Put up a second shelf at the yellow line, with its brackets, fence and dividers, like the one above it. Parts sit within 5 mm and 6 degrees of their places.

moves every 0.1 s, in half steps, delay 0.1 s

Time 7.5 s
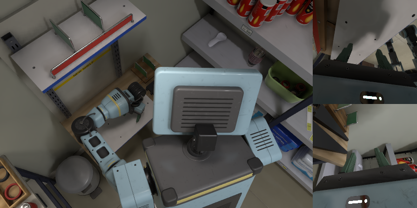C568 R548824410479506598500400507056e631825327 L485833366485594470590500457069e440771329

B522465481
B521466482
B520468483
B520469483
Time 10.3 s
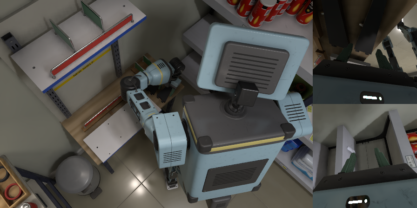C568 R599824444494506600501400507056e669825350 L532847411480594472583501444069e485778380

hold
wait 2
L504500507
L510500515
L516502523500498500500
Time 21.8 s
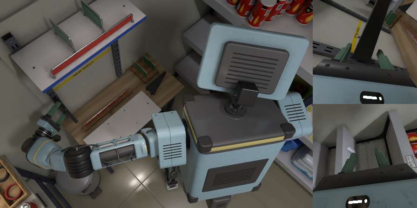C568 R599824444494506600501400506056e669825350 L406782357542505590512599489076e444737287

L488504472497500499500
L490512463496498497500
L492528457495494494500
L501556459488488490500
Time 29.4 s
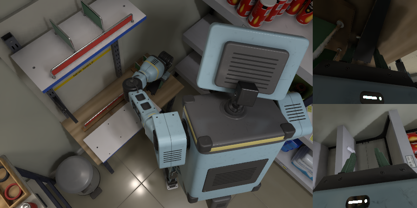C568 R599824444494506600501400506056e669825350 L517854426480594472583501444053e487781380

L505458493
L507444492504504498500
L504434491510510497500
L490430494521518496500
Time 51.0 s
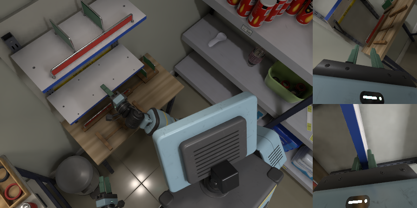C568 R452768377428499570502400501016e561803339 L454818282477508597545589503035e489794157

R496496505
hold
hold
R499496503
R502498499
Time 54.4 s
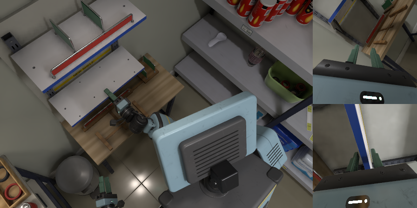C568 R457773372428499569502400500036e566808337 L454818282477508597545589503035e489794157

R546526472500490500500 L501502506497500499500
R546548490500480500500 L503502514494502496500
R547572508498470501500e603526548 L509506531489502492500
R548588516496462500503 L515512546483504488500
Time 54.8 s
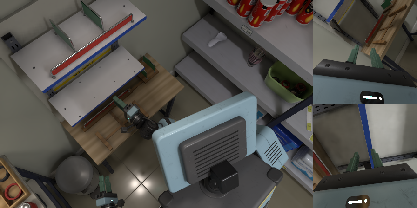C568 R467779366423499564502400500036e578816337 L454818283477511597546589501035e489795158

R550594515490456498500 L523514558477506485500
R553592511481452498500 L532516562473508482500
R552580509471454497500 L540520561474508480500
R546568515462462495503 L545522558473506478500
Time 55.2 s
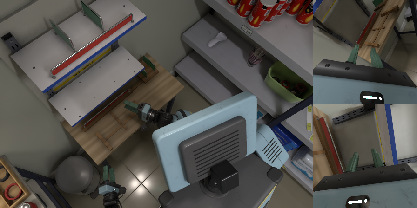C568 R478799368407503536500400508039e605816350 L459822295483529594555582485035e489806169

R533552535454474490500 L548522554472506476500
R524538555451484487500 L550522551474506475500
R517520581449500483500 L552524545474508475500e483526572
R517508599450512481500 L555522542476508474500e481518568
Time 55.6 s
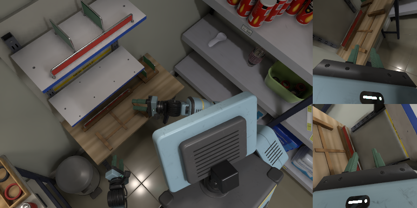C568 R486811375402516511490408539042e618801367 L470826307494549587568566467035e489816186

R527496610453520479500 L555518537477510473500e483514567
R539490612456528480503 L553514534478512475500
R555488604456532484500 L551510530478514475500
R570488590455532487500e540440522 L549506529480516474500
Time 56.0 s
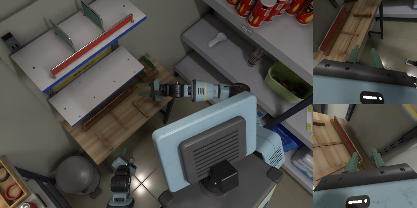C568 R492812398407534516486431571045e620782380 L482831316511564576575545452035e486820201

R581492571454534490500e551450512 L548502527480516474500
R586498550454534490500 L548500525481518476500
R585508526454534490500 L546498524481518476500
R581518506452534489500 L541498524482516478500
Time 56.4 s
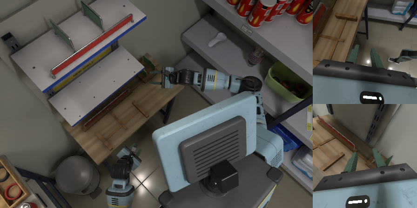C568 R510810414416549523503461592045e630771382 L493831322533570563575521437035e482820215

R573526485455534487500 L534498523486512480500
R562530471458536483500 L527500518490508485500
R545532461463540481500 L516500510494504492500
R532532457469542480500 L507500505495502496500
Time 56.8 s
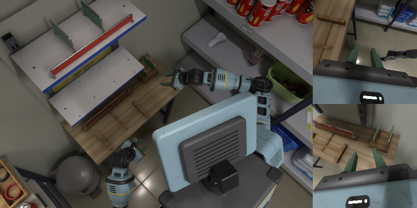C568 R526816412428565524526493596045e640769380 L501831327549571551570503429035e482819226

R514524461480546483500
R501512470490550485500
R494502480497544490500
R492496488502536495500
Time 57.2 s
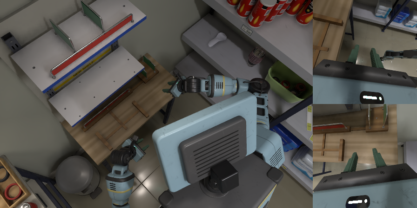C568 R530821403448578534558503582045e636773380 L502831327551571549570500428035e482819228

R493496495504522498500
R495498498502510499500
hold
hold
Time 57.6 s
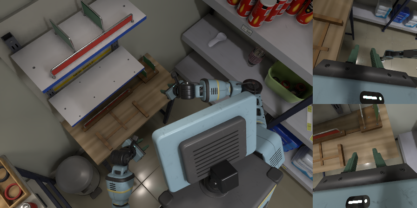C568 R529820402457579544572501570045e630777381 L502831327551571549570500428035e482819228

hold
B501500500
B508499500
B521497500
R497502504500500500500 B536496501
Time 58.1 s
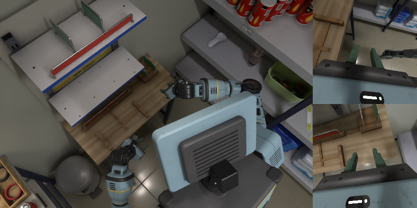C568 R528820402457579544572501570045e629777382 L502831328551571549570500428035e481819229

R495506507 B548495501
B555494501
B557494502
B555494502
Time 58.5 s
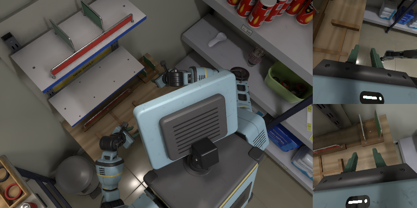C568 R513820421457579544572500570045e617777397 L487831346551571549570500428035e469819244

B549494501
B539495501
B527497501
B512499500
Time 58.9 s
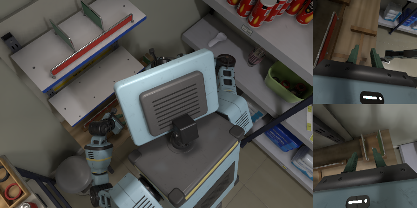C568 R500821437457579543571501570045e603777415 L474831363551571549570499429035e456819261

hold
hold
hold
hold
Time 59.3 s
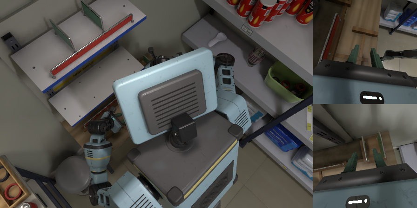C568 R500820437456579544571501570045e601777417 L474831363550571550570500429035e454819264

hold
hold
hold
L489502510
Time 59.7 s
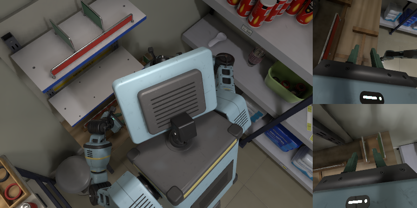C568 R499820438457579544571501570045e601777417 L474831363550571549570500429035e454819264

L477506521
L459510539
L442514554499498503500
L436516560
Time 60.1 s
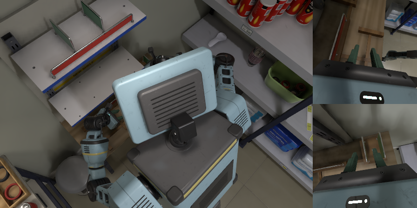C568 R499820438457579544571500570045e601777417 L467833370550571549570500429035e452817268

L437516557
L443518551501498502500e492476551
L453520544e497480547
L467526532
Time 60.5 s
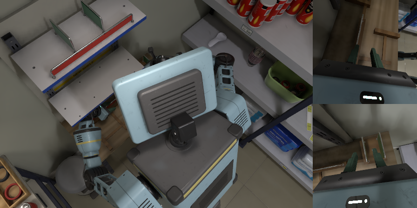C568 R499820438457579544571500570045e601777417 L454836382549571550571500429035e449811280

L477530521
L489534510
L497534504
L500526500
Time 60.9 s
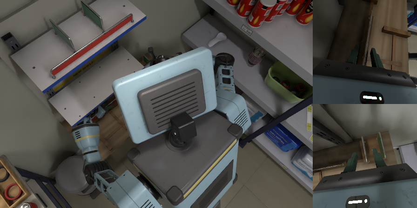C568 R499820438457579544571501570045e601777417 L450843386549571550571500430035e449809286

L500514500
hold
L500502500
L500500500500500500465
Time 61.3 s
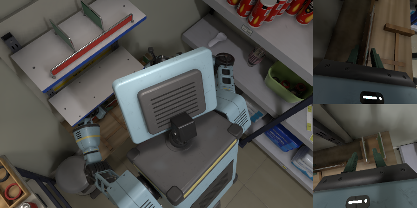C568 R499820438457579544571501570045e601777417 L450846386549571550571501430035e449809286

hold
hold
hold
hold
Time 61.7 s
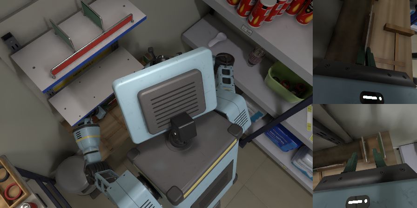C568 R499820438457579544571501570045e601777417 L450846386549571550571500430005e449809286

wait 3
L498496501
L498492501
L502482499
L506474495
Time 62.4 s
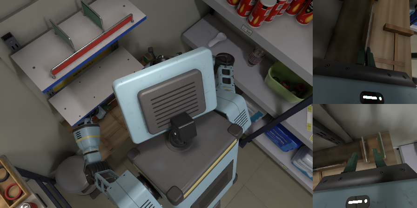C568 R499820438457579544571501570045e601777417 L450846386549571550571500430004e449809286

L518472482
L529472469
L544472458e510524457
L556474447e517528449
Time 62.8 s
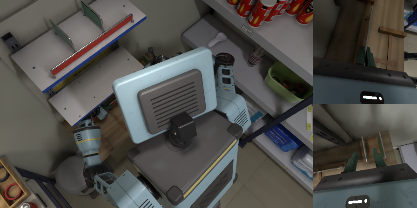C568 R499820438457579544571501570045e601777418 L454840382549572550571501430004e449811281

L565478438e518530439
L568478432e519528436
L570476431
L567470437
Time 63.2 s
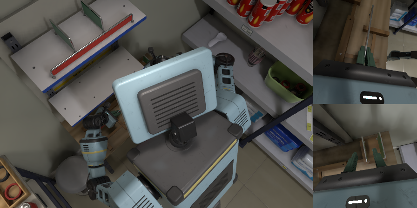C568 R499820438457579543571501570045e601777417 L467834369548572550571501430004e452817268

L552454451
L533432468
L516414483
L504402495e477482543
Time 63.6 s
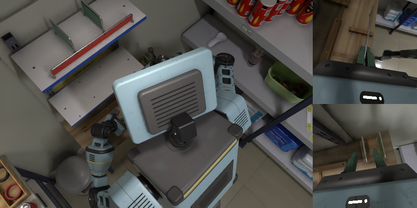C568 R499820438456579544571501570045e601777417 L478824357548572550571501430004e453819260

L501396502e474476556
L499394503e470468560
L498394501e454452555
L498396501e440436549
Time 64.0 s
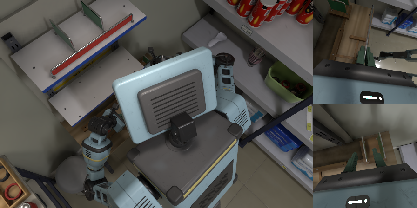C568 R499820438457579544571500570045e601777418 L479802357548572550571501430004e447813271

L496398502e432422543
L496400505e441420543
L488404515e447414541
L476410528e458418541
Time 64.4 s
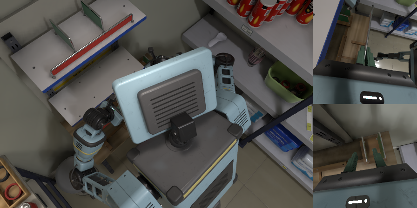C568 R499820438457579544571500570045e601777417 L479781357548572550571501430004e434797282

L464420539500500500500
L457434547
L455458548
L456480545
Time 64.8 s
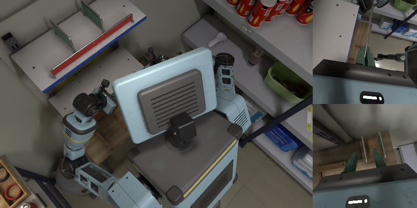C568 R499820438457579544571500570045e601777418 L472761365549572550571501429004e428781291

L461500538
L469512532
L479518520
L489516510501500502500
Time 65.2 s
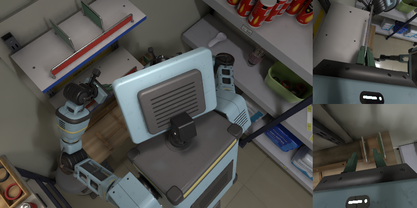C568 R499820438457579544571500570045e601777418 L463759374549571550571501429004e428777294

L496512502
L500506500
hold
hold
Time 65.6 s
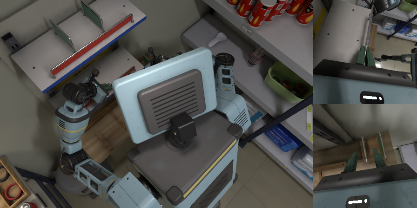C568 R499820438457579544571501570045e601777418 L462762375549572550571501429004e428778294

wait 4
L499502498504498503500
L498504496
L499506498
L500506500
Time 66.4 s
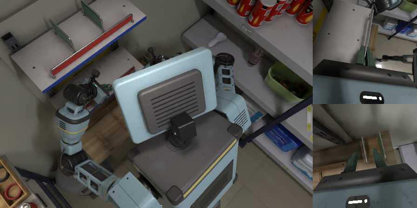C568 R499820438457579544571501570045e601777418 L462763375547571552571503430004e428779293

L500510500
L500510500
L500510500
L500512500502500499500
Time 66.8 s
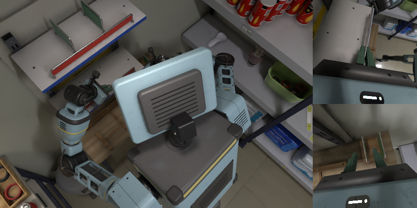C568 R499820438457579544571501570045e601777418 L462764375547572552571503430004e428780292

L500500500500500500500
L497494499500500500500
hold
hold
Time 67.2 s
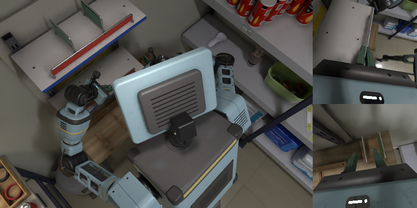C568 R499820438457579544571501570045e601777418 L462765375547572552571504430004e428780292

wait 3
L498500496
L498502496
L499504498
L499504498500500500500
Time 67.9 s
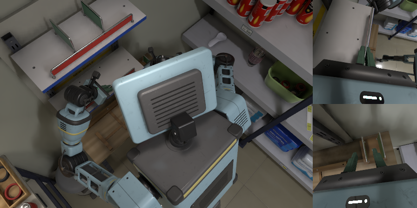C568 R499820438457579544571501570045e601777418 L462765375547571552571504430004e428781292

L500504500
hold
L497502499
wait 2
L500502500
L500502500500498500500
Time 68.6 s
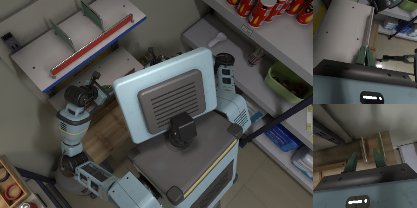C568 R499820438457579544571501570045e601777418 L462765375547571552571504430004e428781291

hold
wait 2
L500502500499500498500
L500502500499502498500
L498502501
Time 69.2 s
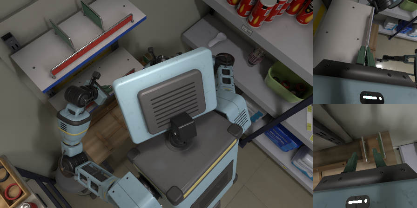C568 R499820438457579544571501570045e601777418 L462765375547571552572504430004e428781292

hold
L502502499
hold
L502502499500498500500
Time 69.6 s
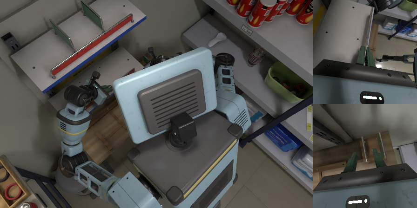C568 R499820438457579544571501570045e601777418 L462765375548571552571503430004e428781292

L501502502500496500500
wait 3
L500502500
L499502498
L497502499
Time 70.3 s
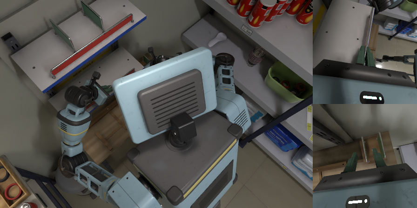C568 R499820438457579544571501570045e601777418 L462765375547571552572504431004e428781291

L496502500
hold
L494502501
L492502502
hold
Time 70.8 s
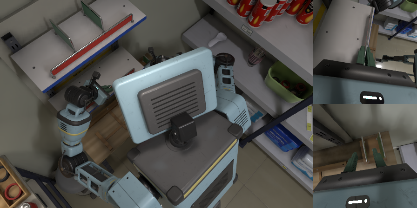C568 R499820438457579544571501570045e601777418 L462765375547571552572503431004e428781291

L496502502
L497502504
L499502503
L501502502
L504502503
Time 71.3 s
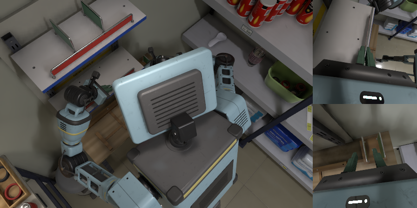C568 R499820438457579544571501570045e601777418 L462765375547571552572503431004e428781292

L505502502
L505502497
L505502497
L503502496
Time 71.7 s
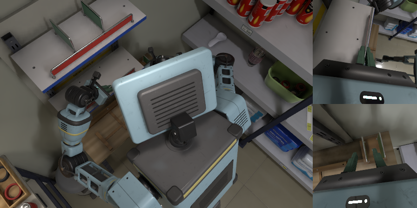C568 R499820438457579544571501570045e601777418 L462765375546571553572504431004e428781291

L499502498
L498502496
L496502497
L495502498
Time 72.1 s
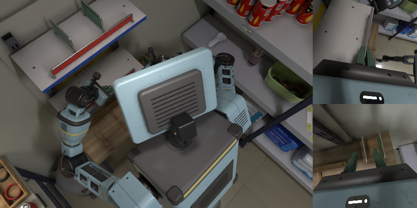C568 R499820438457579544571501570045e601777418 L462765374546571553572504431004e428781291

L492502497
L492502497
L491502500
L491502500
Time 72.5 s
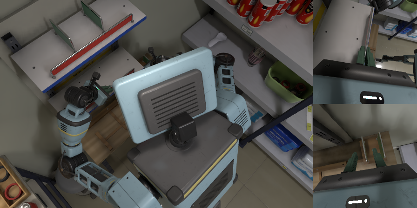C568 R499820438456579544571501570045e601777418 L462765374547571552572503431004e428781291

hold
L496502500500498500500
hold
L498502501
L499502503
L501502502500500500500
L501500502500502500500
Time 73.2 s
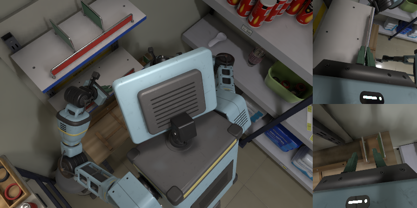C568 R499820438457579544571501570045e601777418 L462765374547571553573503431004e428781291

L501502502
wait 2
L498502501
L497502504
hold
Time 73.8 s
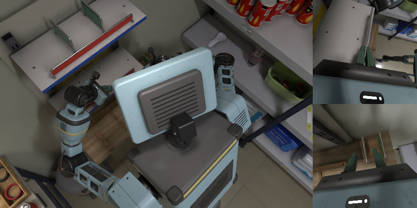C568 R499820438457579544571501570045e601777418 L462765375547571552572503431004e428781291

hold
L497502504
L498502505
L502502504
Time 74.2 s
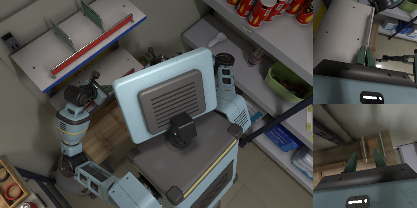C568 R499820438457579544571501570045e601777418 L461765375547571552572503430004e428780292

hold
L500502500501502502500
hold
L500502500
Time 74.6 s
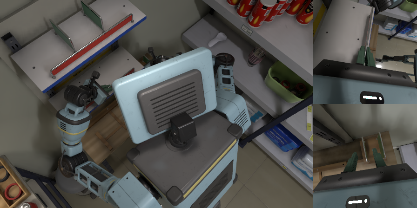C568 R499820438457579544571501570045e601777418 L461766375548571552571504430004e428781292

L500504500
hold
L500504500500500500500
hold
